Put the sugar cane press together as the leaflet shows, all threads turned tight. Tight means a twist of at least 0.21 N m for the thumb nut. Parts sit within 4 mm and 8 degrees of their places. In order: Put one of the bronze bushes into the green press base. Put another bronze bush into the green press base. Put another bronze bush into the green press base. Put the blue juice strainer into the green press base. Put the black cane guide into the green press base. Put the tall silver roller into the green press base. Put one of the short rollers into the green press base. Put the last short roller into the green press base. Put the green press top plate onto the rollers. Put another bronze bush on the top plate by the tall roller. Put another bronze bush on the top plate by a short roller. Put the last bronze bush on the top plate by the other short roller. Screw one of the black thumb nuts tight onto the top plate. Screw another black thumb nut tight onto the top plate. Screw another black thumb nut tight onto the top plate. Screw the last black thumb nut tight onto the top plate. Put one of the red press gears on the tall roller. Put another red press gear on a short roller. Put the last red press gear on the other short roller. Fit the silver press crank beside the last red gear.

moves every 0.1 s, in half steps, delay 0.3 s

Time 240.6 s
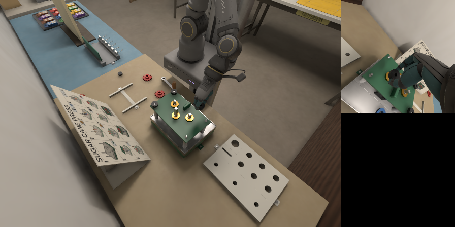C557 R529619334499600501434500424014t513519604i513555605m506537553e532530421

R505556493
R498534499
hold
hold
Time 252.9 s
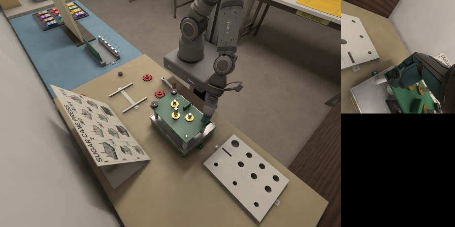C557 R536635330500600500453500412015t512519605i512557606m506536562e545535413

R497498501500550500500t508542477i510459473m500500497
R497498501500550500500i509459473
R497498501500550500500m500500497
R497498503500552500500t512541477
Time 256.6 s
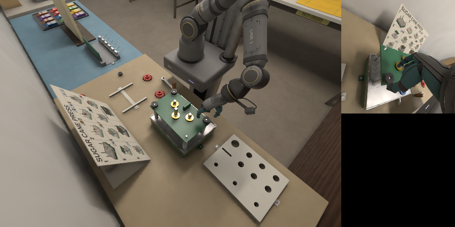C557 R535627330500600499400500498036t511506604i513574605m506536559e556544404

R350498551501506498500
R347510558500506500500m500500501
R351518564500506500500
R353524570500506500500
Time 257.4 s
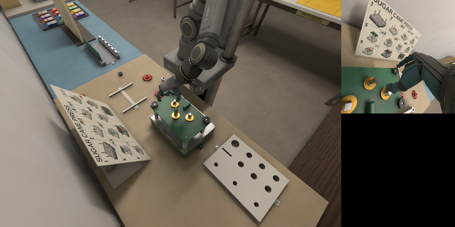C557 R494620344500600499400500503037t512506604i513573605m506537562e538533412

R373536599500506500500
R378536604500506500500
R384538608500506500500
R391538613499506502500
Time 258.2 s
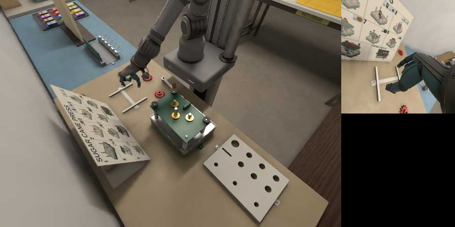C557 R452631376501600500401501510037t512506604i513573605m506537563e527533409

R420546638500506500500
R427548641500506500500
R433550643500506500500
R441552644500506500500e398536517
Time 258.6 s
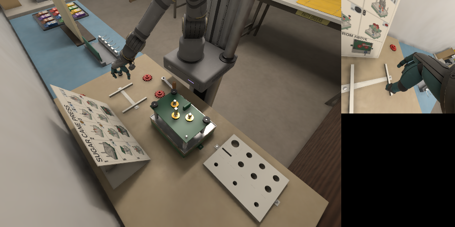C557 R436638396501600500401501513037t512506604i513573605m506537563e517536405

R447558645500506500500e397546514
R455566637500506500500e396560512
R466578616e400574502
R475586587e412582494
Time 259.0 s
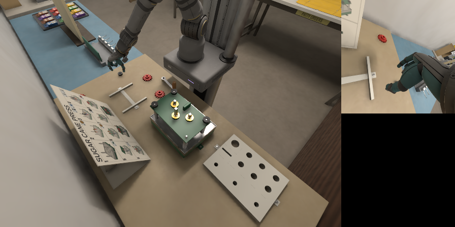C557 R425647419501600500401501516037t512506604i513573605m506537563e500540408

R486576550
R495558524
R499534508
hold
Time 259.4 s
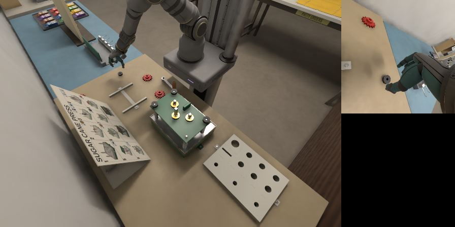C557 R418659439501600500402501518037t512506604i513573605m506537563e483551409

hold
hold
hold
hold
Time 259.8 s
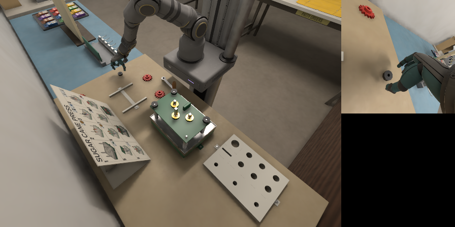C557 R418667443501600500402501519037t512506604i513573605m506537563e478558407

hold
hold
R503500499
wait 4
R496508498t501505500i500495500
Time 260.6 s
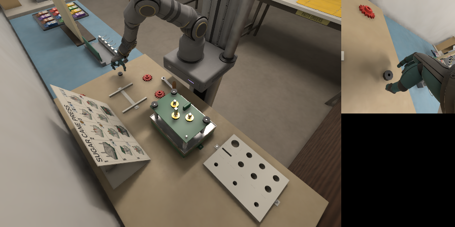C557 R418667442501600500402501519037t512506604i513573605m506537563e478558407

R493518497
R491530496t500505500i500495500
R493536497t500505500i500495500
R494534498i500495500
R498528499501500503500t500504500i500495500
R498518499t500504500i500495500
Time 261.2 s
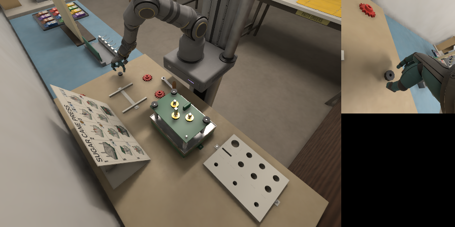C557 R417669442501600500402501519030t513510604i513569605m506537563e477560406

R500510500t500504500i500495500
R500504500500500500500t500504500i500495500
Rt500504500i500495500
R500500500t500504500i500495500
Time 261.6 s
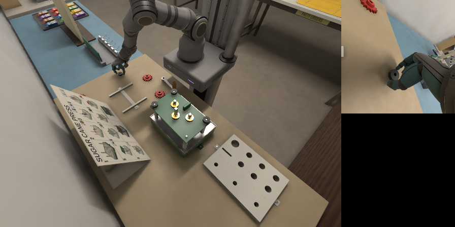C557 R417674442500600500402500519022t513515604i513562605m506537563e475566404

Rt500504500i500495500
Rt500501500i500498500
Rt500506499i501493498m500500499
Rt501511497i502488496m500500497
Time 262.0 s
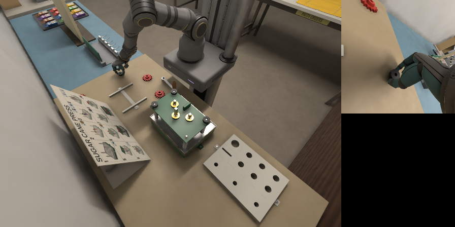C557 R417675442500600500402500519015t513519604i513557606m506537563e475566404

Rt501513497i502487496
Rt501515496i502487496m500500497
Rm500500497
Rt501514497
Ri501487496m500500497
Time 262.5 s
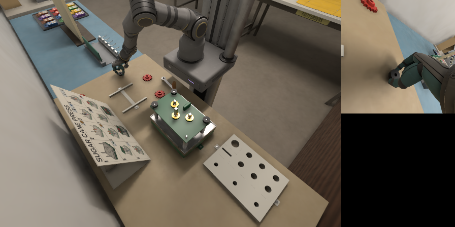C557 R417675442500600500402500519014t513519604i513555605m506537560e475566404

hold
hold
R500484500m500500498
R501468498500498500500
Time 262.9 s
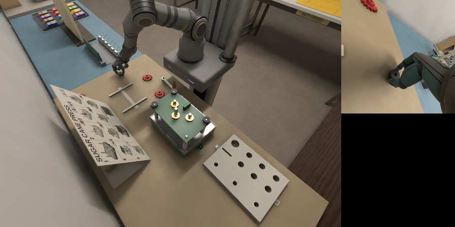C557 R417675442500600500402500519013t513520604i514555605m506537557e475566404

R505438487500492500500
R512416470500482500500m500501498e548422515
R528406438500462500500
R542408407500444500500
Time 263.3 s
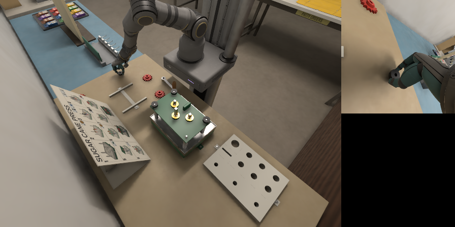C557 R417673442500600500402500518014t513520604i513555605m506537555e475564404

R557420381500426500500
R564430369498418499500
R572438361499412497500
R574442360499408497500e574446537
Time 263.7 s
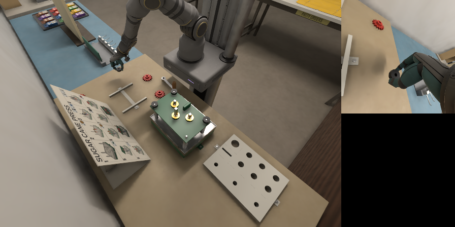C557 R420659434500600500400500501014t513520604i513555605m506538553e485550407

R579446359500406500500
R583450361500406500500
R585452360498406499500
R588452363499406497500
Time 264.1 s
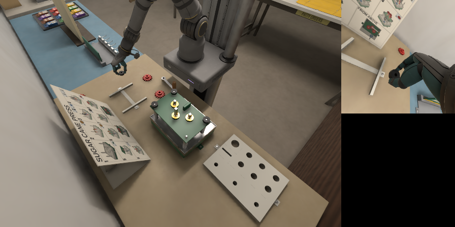C557 R431648411500600500411500455014t513520604i513555605m506538553e499538413

R590454364499404497500
R592454365501404498500
R596456366501402498500
R599458368501402498500
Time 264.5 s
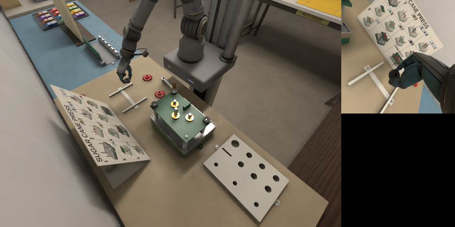C557 R446639389499600500447499415014t513520604i513555605m506538553e508533417

R602458371501402498500
R603460374499404497500
R605460374498404499500
R608462378498404499500
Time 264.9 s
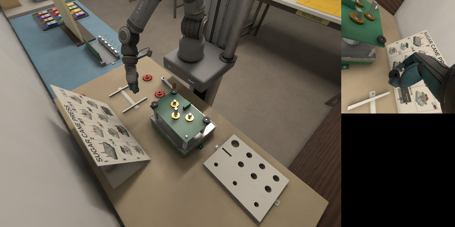C557 R461632366499600500499500400014t513520604i513555605m506538553e512533416

R612464379498402499500
R615468383501402498500
R619472384501402498500
R619478389500404500500
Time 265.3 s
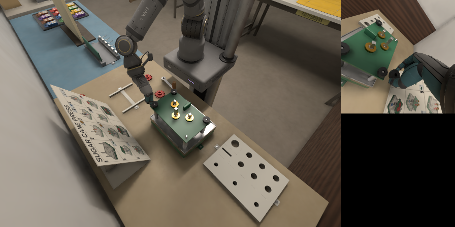C557 R479625346499600500552500415014t513520604i513555605m506538553e513535408

R613488397498410499500
R602504410498420499500
R578530430498440499500
R554552453498458499500
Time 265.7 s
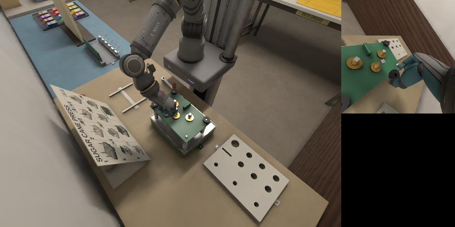C557 R499621326500600501590501456014t513520604i513555605m506538553e513543395

R530558475
R510552491498490499500
R503532499
hold
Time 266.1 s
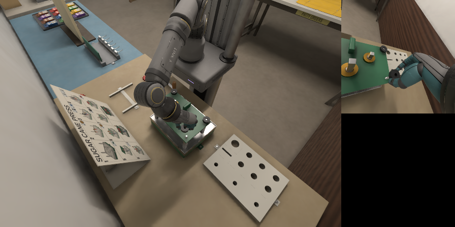C557 R514624313499600500600501495014t513520604i513555605m506538553e515556382

hold
hold
R497498501
hold
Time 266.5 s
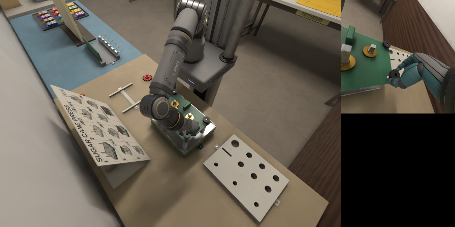C557 R515631312500600500600500499014t513520604i513555605m506538553e515560379

R497500501
R497502501
R497504501
R497504501
R497504501
R497506501
hold
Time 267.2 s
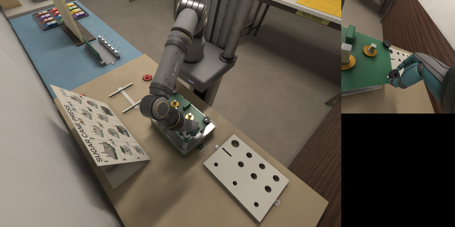C557 R515632312500600500600500499014t513520604i513555605m506538553e514560379

R499504502
hold
hold
hold
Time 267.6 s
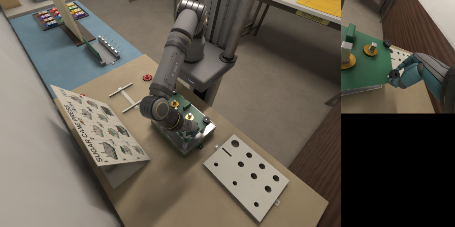C557 R515632312500600499600500499014t513520604i513555605m506538553e514560379

hold
R499502502494500500500
R498506504487500499500
R498508504487500499500
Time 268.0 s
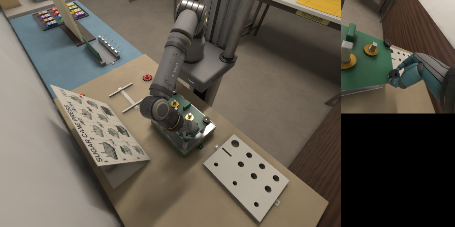C557 R515633312500600500600500499014t513520604i513555605m506538553e514560378

R499508502492502499500
R499506502497514501500
R498504499500526500500t499514496
R500500500500538500500
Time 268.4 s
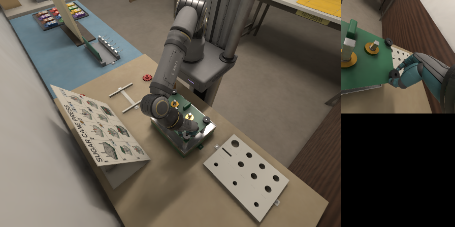C557 R515634312500600494600500499014t513520604i513555605m506538553e514558380

R500500500500542500500
R498500499500532500500
R498500499
R498500499500508500500
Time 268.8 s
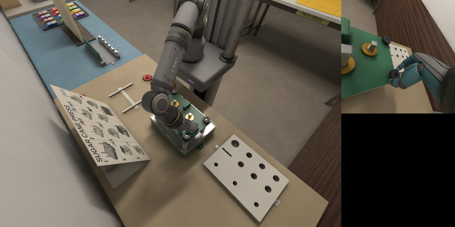C557 R515634312499600494599500484014t512520604i513555605m506538553e515556381

hold
Rt502514497i502488497
hold
Rt501507499i501494499
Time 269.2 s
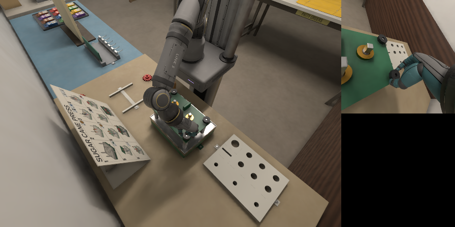C557 R515634312498600494596500473014t512519604i513554605m506538553e516553384

R496500500t499500500i499500500
R489500500500496500500t499499500i499501500
R481500499503490499500t500499500i500502500
R470500499505476498500t500498500i500502500
R461498499510458497500t500497500i500501499
R457498489512454498500t500492500i500506499m500499504
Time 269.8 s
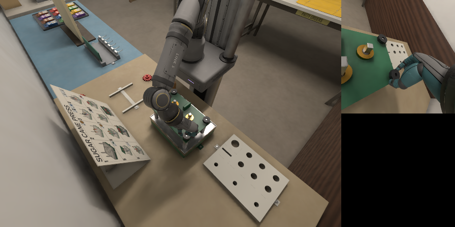C557 R515634312498600494597500474017t512518604i513557606m506538553e516553384

R455500473509466499500t501494500i501503499m500500505
R457500467m500500505
R461500480t501499500i501492499m499500505
R475500503i501491500m499499504
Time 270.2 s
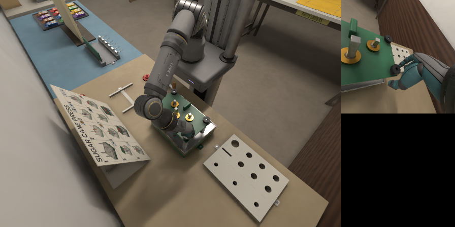C557 R510634311500600499600500495029t512513604i512573605m506537555e513560379

R494500530i501493500m500499504
R515498547i500498500
R528498559i500500501m500500501
R536500556i501507501
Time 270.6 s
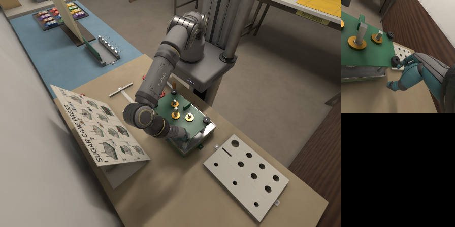C557 R504634308500600500600500499028t513511604i513567605m505537561e508570375

R541502536i500514502
R529502503i500517502
R505500472i499514501
R482500454i500503500
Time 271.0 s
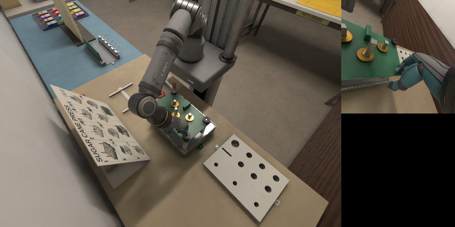C557 R507634316500600500600500498023t513511604i514557604m505536562e511560379

R471500445i500497500
R466500451i498491500
R462500472i498486500
R473500502i500486500
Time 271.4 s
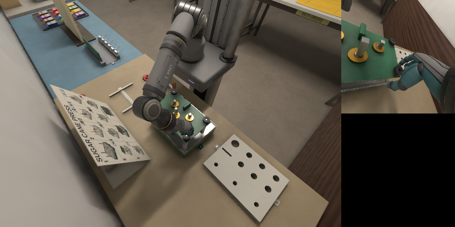C557 R509634312500600500600500499033t513511604i514577605m505536562e512562378

R494498530i501491499
R515498547i501500500
R528498559i501504500
R536500556i501511501
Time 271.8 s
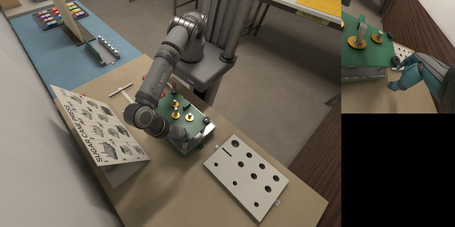C557 R504635308500600500600500499027t513511604i512565605m505536562e509571375

R541500536i500516502
R527502502i499518502
R505500472i499513501
R482500454i499501500
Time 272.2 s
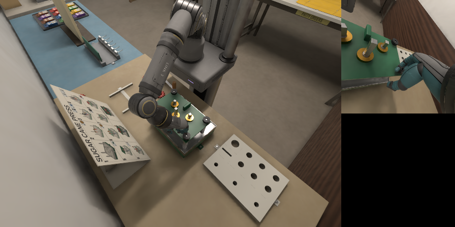C557 R508634316500600500600500498023t513511604i514558604m505536562e512560379

R473500446i500496500
R468500452i499491500
R462500472i499486500
R471500501i500486499
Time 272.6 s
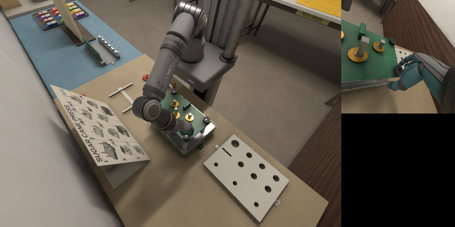C557 R509634312500600500600500499033t513511604i514578605m505536562e512562378

R492500529i501490499
R515498547i500499500
R528498559i501504501
R534502555i501510502
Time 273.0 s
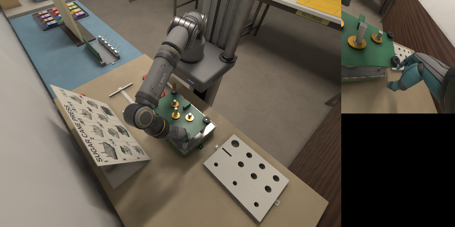C557 R504635308500600500600500499027t513511604i512564605m505536562e509571375

R539502536i500516502
R527504502i499518502
R505500472i499514500
R482500454i499503500
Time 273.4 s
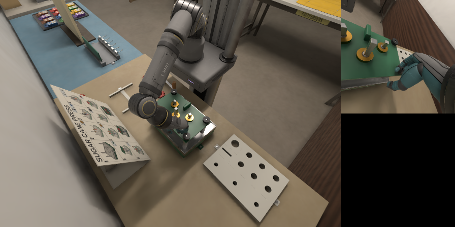C557 R507634316500600500600500498023t513511604i514557605m505536562e512560379

R470500447i500497500
R467500454i499491500
R464500472i499486500
R473500502i500486500
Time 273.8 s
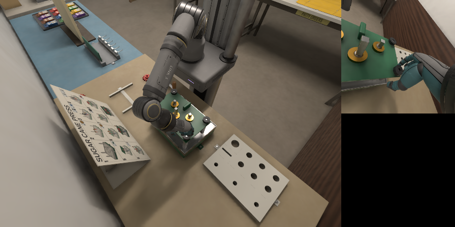C557 R509635312500600500600500499033t513511604i514578605m505536562e513562378

R495498528i501489499
R515498547i500499500
R526498558i501503500
R534500555i501510501
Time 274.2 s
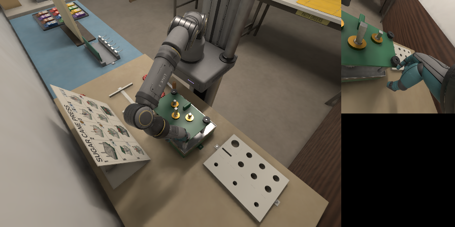C557 R504635308500600500600500499027t513511604i512565605m505536562e509571374

R539500536i500516502
R529502503i500518502
R507500473i499514501
R484500455i499503500
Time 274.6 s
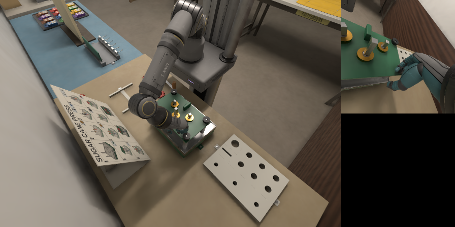C557 R507634316500600500600500498023t513511604i514557604m505536562e512561379

R471500445i499496500
R465500453i499491500
R462500472i499486500
R473500502i501486500
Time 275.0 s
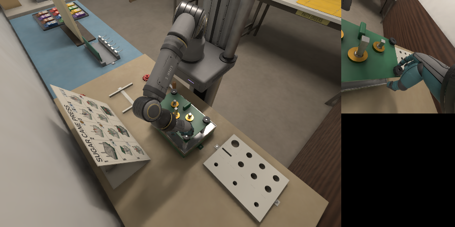C557 R509635312500600501600500499033t513511604i514577605m505536562e513562378

R495500528
R515498547i501500500e515434528
R528498559i500504500
R536500556i501510501
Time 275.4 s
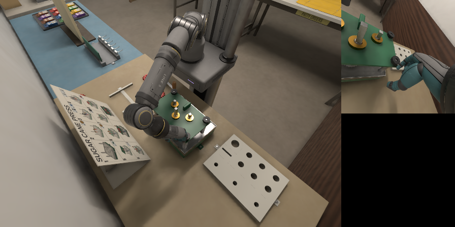C557 R504635308500600500600500499027t513511604i513565605m505536562e509571374

R541500536i500515502
R529502503i500517501
R507500473i499514500
R490500457i499503500
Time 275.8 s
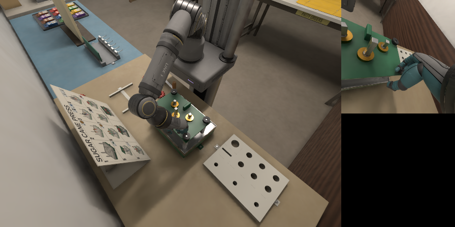C557 R507635316500600500600500498023t513511604i514557604m505536562e511561379

R484500455i499497500
R498500467i499492500
R521500485i499488500
R533500503i499487500
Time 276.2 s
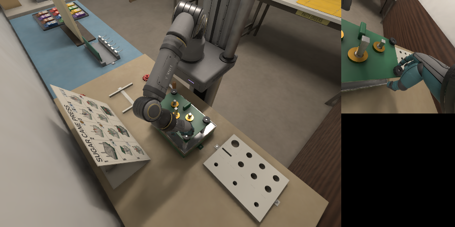C557 R510635313500600500600500499032t513511604i514576605m505536562e512562378

R532498517i500491500
R518498520i500498500
R507498516i500502500
Ri500503500
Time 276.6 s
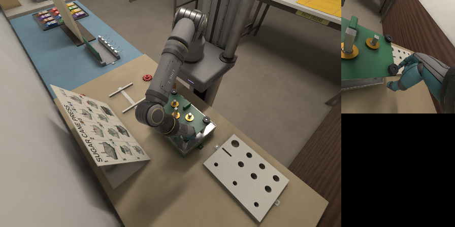C557 R513635310500600500600500499027t513511604i512565605m505536562e513565376

Ri500503500
hold
hold
R497498501
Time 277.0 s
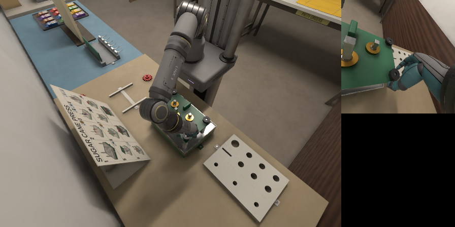C557 R515635312500600500600500499027t513511604i512566605m505536562e515561378

hold
Rt500505500i500495500
R497500501500504500500
R497500501500506500500t500505500i500495500
R499500502500508500500t500504500i500495500
R499498502500508500500t500504500
R499498502500510500500t500504500i500496500
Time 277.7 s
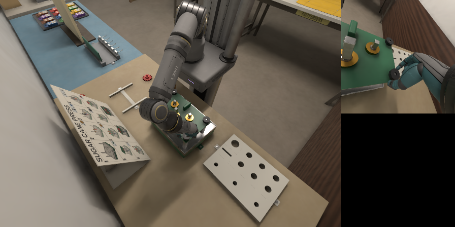C557 R514635312500600500600500498022t513515604i512563605m505536562e515561378

R499498502500514500500t500504500i500496500
R499498502500520500500t500504500i500496500
R499498502498528499500t500499500i501500500
R497498501498536499500t501516495i502484495m500500499
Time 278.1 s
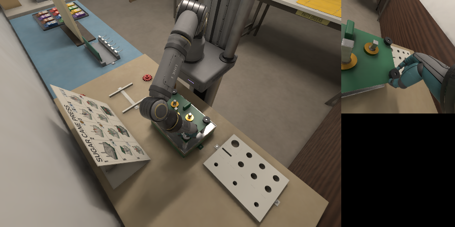C557 R515635312500600500600500493016t513519604i513559605m505536562e515560378

R497500501500544500500t504532487i505469486m500500497
R497498501500548500500t506542477i507461476
R497498501500550500500i507462477m500500497
R497498501500550500500t509541477i507461476m500500497
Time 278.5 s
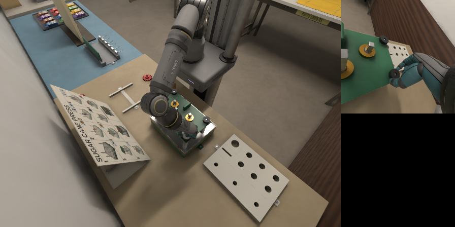C557 R515635312500600500597500477012t512521604i513557605m505536562e516557380

R498498499500550500500
R498498499499550502500m500500497
R498498499499550502500
R498498499499552502500t513541477m500500498
